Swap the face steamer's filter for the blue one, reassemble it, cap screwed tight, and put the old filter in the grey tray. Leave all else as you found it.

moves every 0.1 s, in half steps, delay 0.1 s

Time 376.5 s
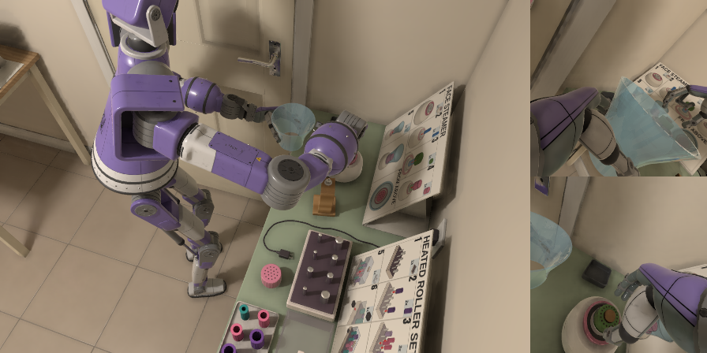C556 R556758454500600500545500589055t515512624i524582625m506582625r490540566e503692375 L513774483560528425422500437091t515508624i520398625m503404626r488405621e397745526

R500528500t500513500i500488500m500488500
R500522500t500502500i500499500m500499500
R500516500t500507499i500497499m500497499r500500499
Rt500513497i499495499m500495498r500500497
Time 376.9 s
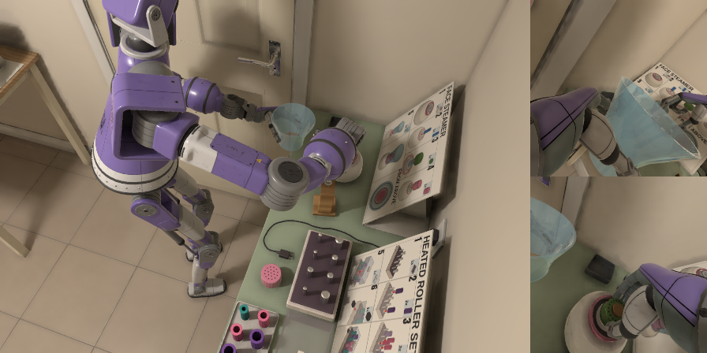C556 R556764454500600500545500590038t515520625i524574626m506574625r490540566e502695376 L513774483560528425422500437091t515508624i520398625m503404626r488405621e397745526

Rt501517496i499491499m500492498
Rr500500497
Rt501516497i499492499m499492499r500500497
Rm499492498 Lt501481503
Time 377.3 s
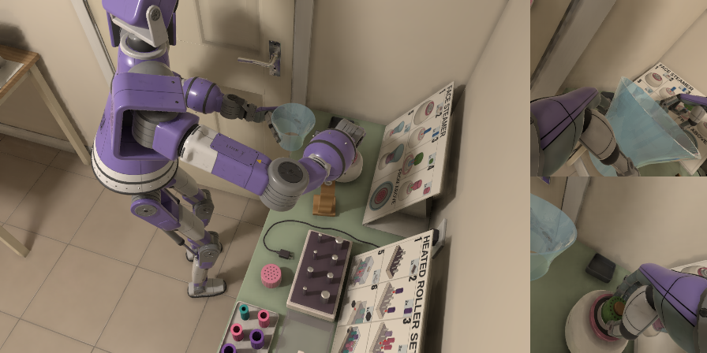C556 R556765454500600500545500590035t515523624i523573625m507573625r490540563e502695376 L513774483560528425422500437091t515508624i520398625m503404626r488405621e397745526

Rr500500497
R500496500m500493498
R500472500t501516496r500501497
R500444500
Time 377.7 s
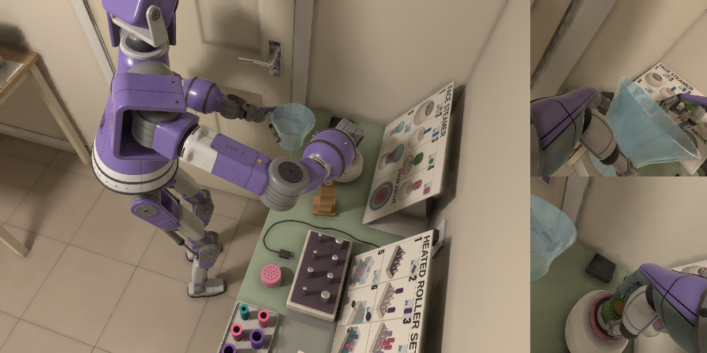C556 R556765454500600500545500590035t515523624i523573625m506573625r490540560e502695376 L513774483560528425422500437091t514508624i520398625m503404626r488405621e396745526

R498422496e504458480
R488416490499502502500r500501498
R472416477499508502500
R452426464500512500500
